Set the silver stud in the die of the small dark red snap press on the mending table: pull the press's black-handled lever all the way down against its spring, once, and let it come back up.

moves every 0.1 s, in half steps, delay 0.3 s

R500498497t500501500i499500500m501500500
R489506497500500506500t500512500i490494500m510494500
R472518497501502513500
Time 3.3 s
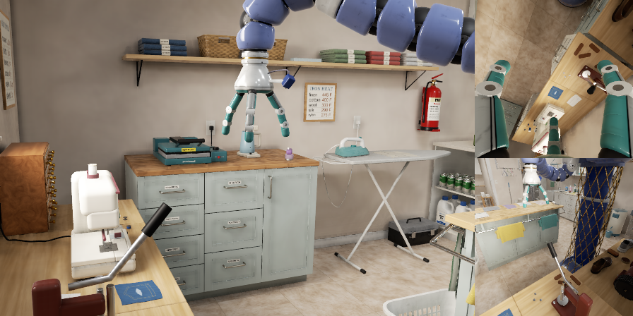C510 R508529489500600500407500463142t500418647i571541647m429541647e570467469

R463526497500504517500t500510499i491495499m509495499
R463526497501504516500t500507499i491495499m509495499
R466522497501502516500t500506500i490495500m510495500
R467520496503502514500t500505500i490494500m510494500
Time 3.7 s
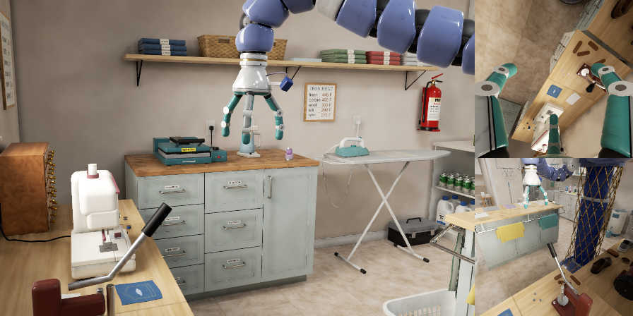C510 R505532488495600500407496463124t500430647i560535647m440535647e570469469

R470520496501502513500t500506500i489494500m511494500
R470520496501502513500t500507500i490494500m510494500
R470522496500502511500t500508500i490494500m510494500e469602472
R472524494500502511500t500508500i490494500m510494500e465606467
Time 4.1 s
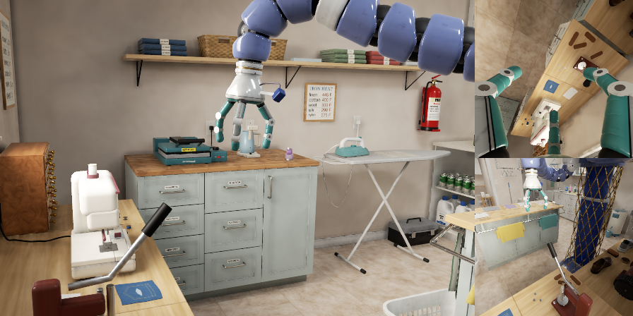C510 R500535489488599501407489465101t500438646i549528647m451528647e570474468

R469528494500504514500t500509500i490494500m510494500e463604463
R462534493500504517500t500509500i490494500m510494500e463600458
R458540492500506517500t500511500i496497500m504497500e463594452
R456542490500504517500t500512500i496497500m504497500e466584452
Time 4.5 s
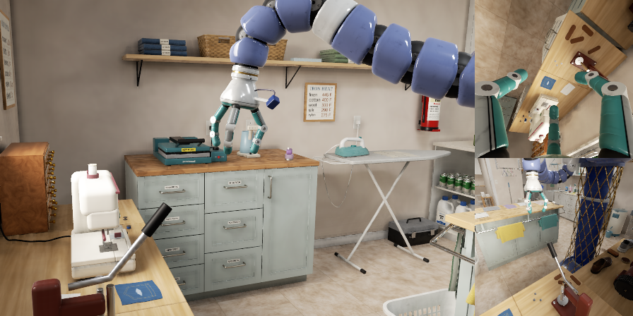C510 R496537488483599501408484464079t500446646i538522647m462522647e568482466

R456540487501504518500t500512500e472572455
R456538487501504518500t500504499i491495498m509495498e475566455
R452544483501504521500t500502500i499500500m501500500e475572449
R446544480503506523500t500506499i493496498m507496498e475572441
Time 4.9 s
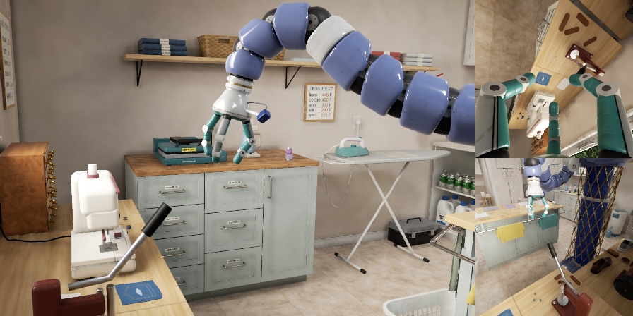C510 R489543488473596501409475467059t500460647i531518647m469518647e562497459

R442550479503506525500t500501501i503502501m497502501e475576438
R441554475503506525500t500501501e476578434
R439560470503506528500e473586425
R438562469503506531500e476590422
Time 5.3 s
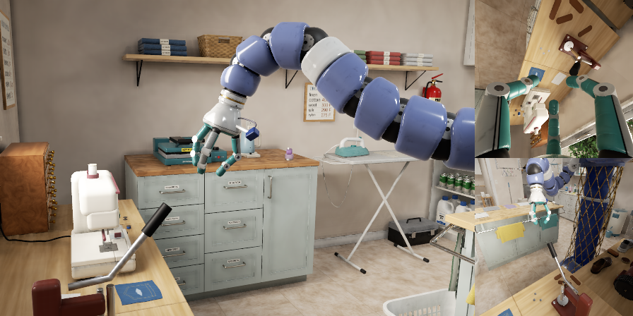C510 R481550485463593502412465469046t500466646i526515646m474515646e558508452

R448558473503506528500e477586429
R459552479503504523500e477580443
R475532486503504514500
R486516492
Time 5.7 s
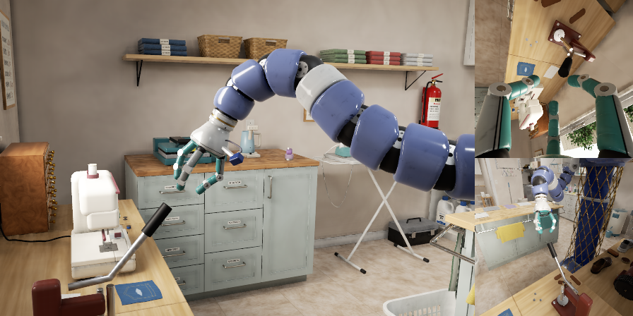C510 R469560481448585504418451471052t500466647i529517647m471517647e553524438

hold
hold
R500498497
hold
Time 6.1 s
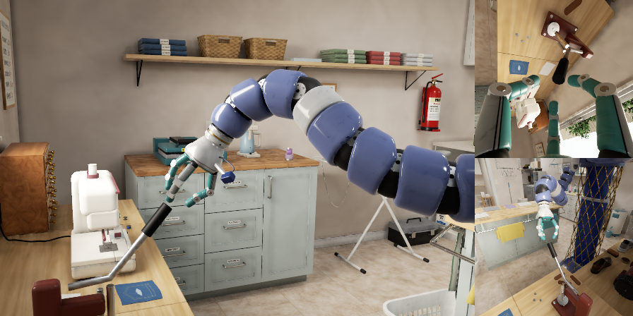C510 R466564480443582505420446472052t500466647i529517647m470517647e552530434

R499500496t500501500i499500500m501500500
R490510493
R482522487t500502500e487522499
R470536484t500505498i495497498m505497498e487528499
R465544482t500505500i496497500m504497500e486530500
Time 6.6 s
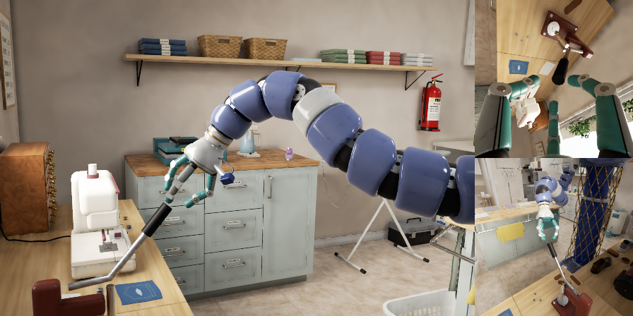C510 R465565479443582506421446472051t500466647i529517647m471517647e551531433

R463546483t500505499i495497499m505497499
R466544483t500511496i487492495m513492495
R473536484t500504500i497498500m503498500
R480526489i499499502m501499502
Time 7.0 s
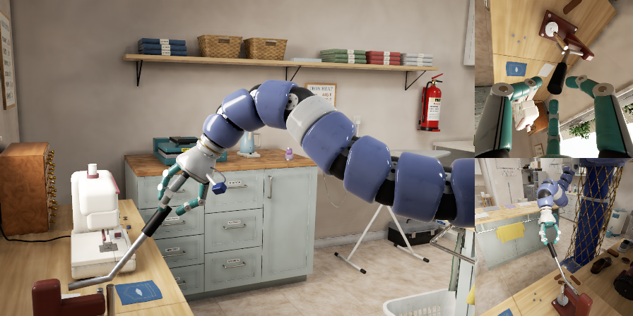C510 R461570477443582506420446472043t500471646i525515646m475515646e550534433

R487516493t500504499i494497498m506497498
Rt500499501i501501501m499501501
Rt500507497i491495496m509495496
Rt500501500i498499500m501499500
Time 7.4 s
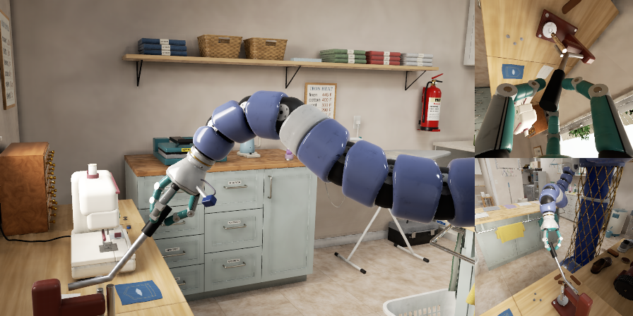C510 R456576475443582506420446472029t500477646i519511646m481511646e548537433

Rt500510496i486492494m513492494
Rt500516493i479488488m520488488
Rt500516492
R501500499m519489488
R506506500500500503500
R510514501499500504500
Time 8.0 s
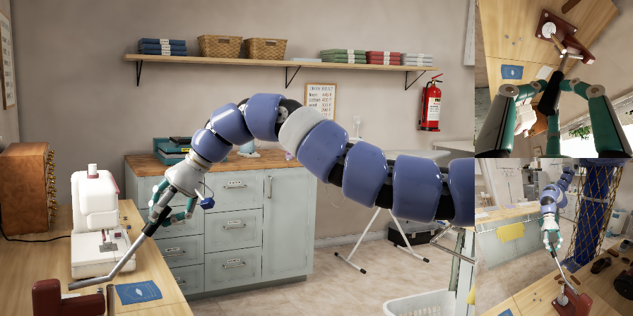C510 R456577475443582506421446472021t500480645i516509644m485509644e548537433

R518526504497500508500i481488488
R524538507496500510500
R527548510496500513500t500516492i480487487m521489487
R527554510496500513500t500519490i477486484m524487484
R527558510496502516500t500521488i474484481m527486481
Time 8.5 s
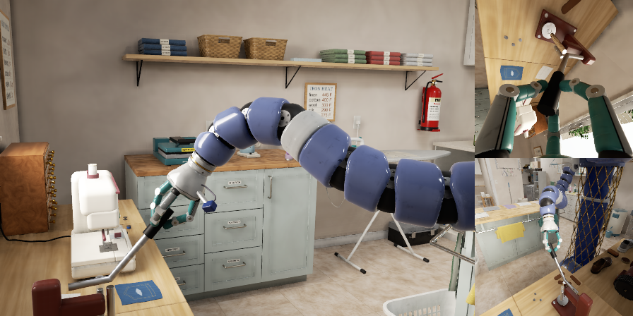C510 R458580476440580504422443473021t500480645i515509644m484509644e551541432

R525560508496502516500t500523487i473483480m528485480
R523560508494502514500i474483481
R518560507496500513500
R514552506496500510500
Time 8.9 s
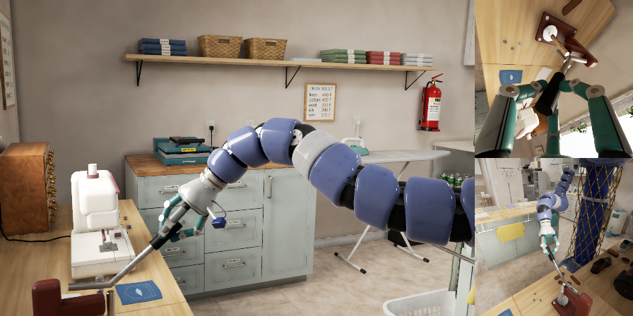C510 R461588477434575502427436474021t500480645i515510644m484508644e556551431

R513542504499502507500
R508532503500502506500
R506524503500502503500t500524485i475482481m529488480
hold
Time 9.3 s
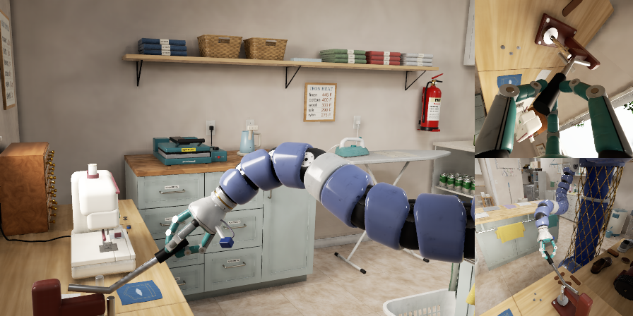C510 R464596478429570499432431476021t500479645i514510643m484507644e560557431

hold
Rt500523487i476479482m529486480
hold
hold
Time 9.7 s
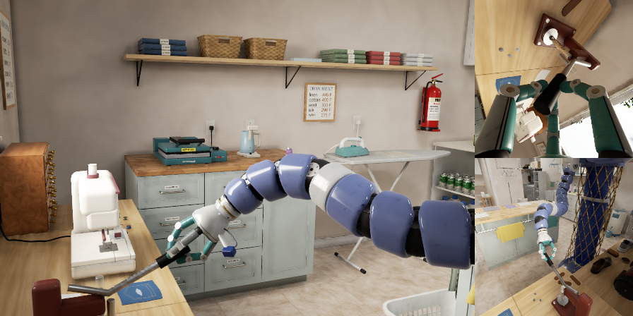C510 R465599478426567498435427477021t500481645i515511643m484509644e562560432

R500502500504502493500
R499490499506502492500
R493470496507502487500
R489450494507502484500
R483436492508502483500
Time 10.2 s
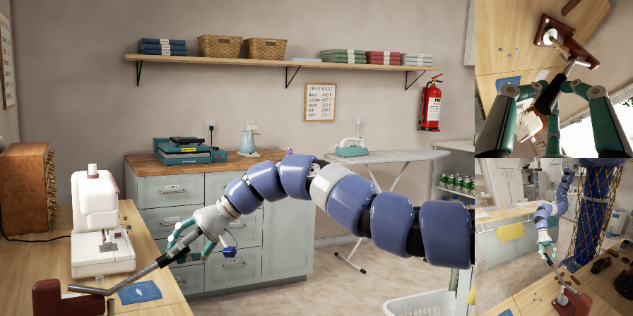C510 R465599478426567498435428477021t500481645i515511643m484509644e562560431

R479430490510502482500t500523486i476478481m529487480
R475428489510502482500
R473432487510502482500t500518490i480485487m523490486
R473440487508500483500t500506497i493494496m508496496
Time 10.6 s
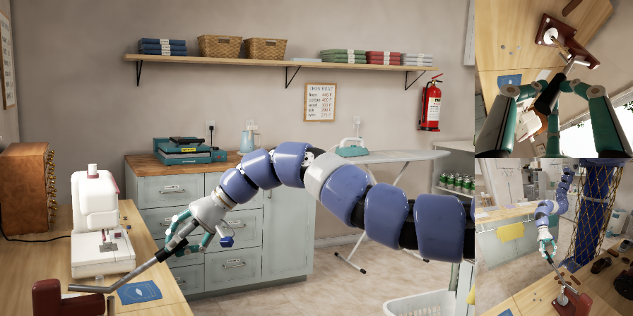C510 R463592478431572500430433476021t500481645i515510644m484508644e557552431

R473444487508500486500t500498500i501501500m499500500
R477454489506500489500t500496500i502502500m497501500
R483468492t500499501i500501500m499500500
R492474494501500496500t500498501i502501500m498500500
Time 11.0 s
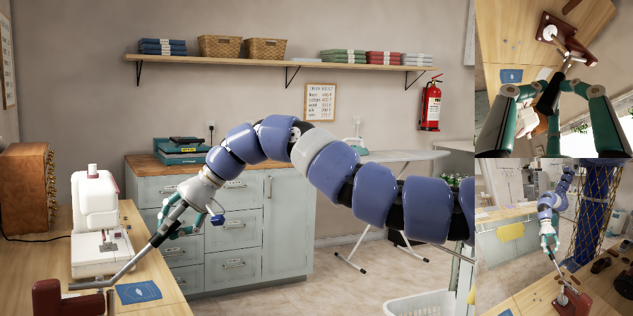C510 R460583477438578503424440473021t500481645i516510644m485509644e552545432

R501476499t500493501i506503501m494503501
R516470504501500499500t500480501i521511502m482510502
R528458508t500469501i531517501m473516502
R541444513t500463500i535519501m466520501
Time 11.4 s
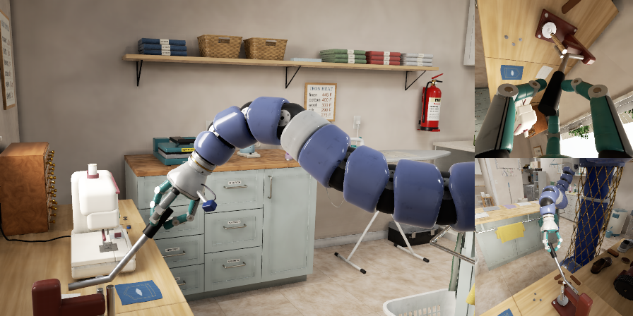C510 R457577475442581505421445472028t500477646i518512644m482510644e548538433

R550434518t500462500i534519500m464521500
R554432520t500474500i525514500m473516500
R552432521t500486500m484510499
R542446517t500493499
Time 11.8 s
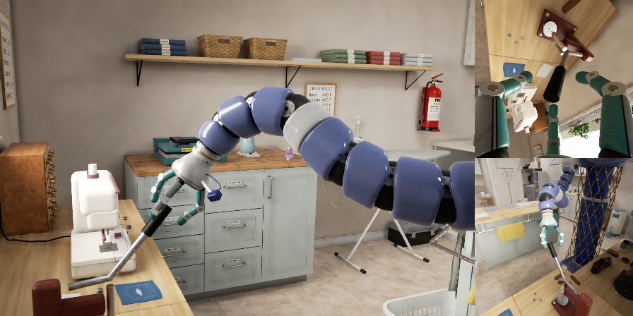C510 R460571477442581506421445472088t500447647i546527647m457525647e549536432

R531460511t500495499
R518474507t500498499
hold
Rt500501500
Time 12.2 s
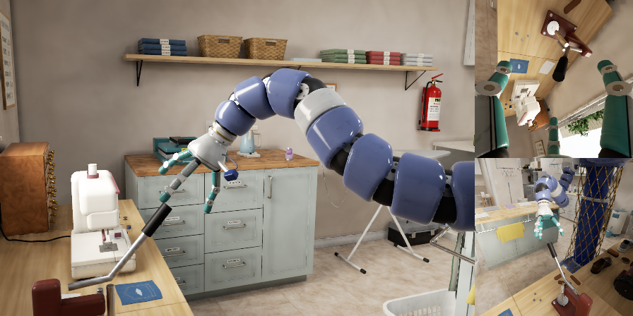C510 R468561480442581506421445472142t500420647i571541647m429541647e550532432

hold
hold
hold
hold
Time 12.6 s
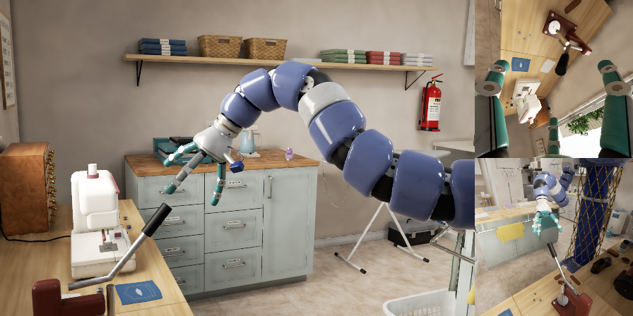C510 R471558481442581506421445472142t500418646i571541647m429541647e551530433

R501498496
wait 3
R500498497
hold
hold
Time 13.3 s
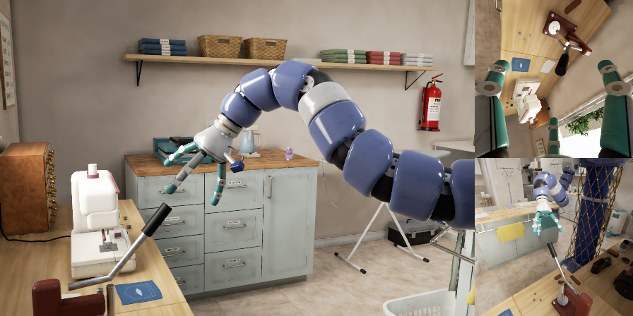C510 R471558481442581506421446472142t500418646i571541647m429541647e551530432

hold
hold
hold
hold
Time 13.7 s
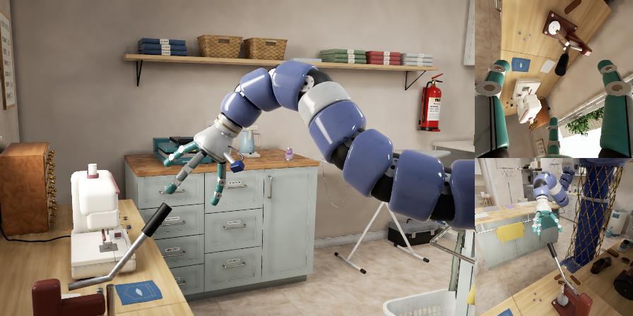C510 R471558481442581506421446472142t500418646i571541647m429541647e551530432

hold
hold
hold
hold
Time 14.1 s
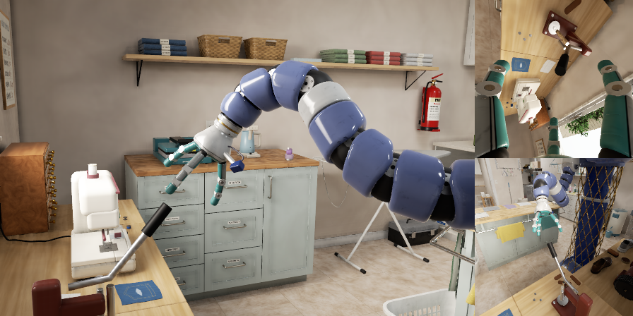C510 R471558481442581506421446472142t500418646i571541647m429541647e551530432

done
